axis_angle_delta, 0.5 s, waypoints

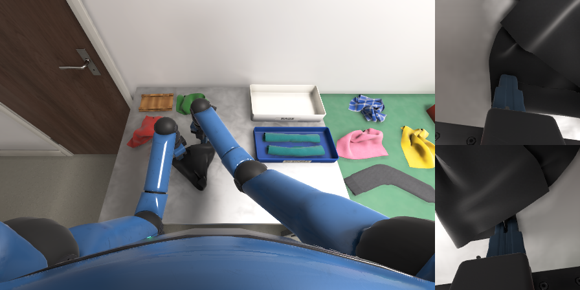R 564 61 14, 0 0 -100, 30 95 0, 3. L 478 167 15, 0 -4 -100, -79 -62 2, 0. Base. Head 0 60. Camera 95 0 785, 50 0 -87, 0 -100 0

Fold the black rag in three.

right position: 0.0 -0.2 -0.2; rotation: -0.32 -0.40 -0.86 0.4; gripper: 0.0
left position: 0.0 0.0 -0.3; rotation: -0.71 0.69 -0.10 0.2
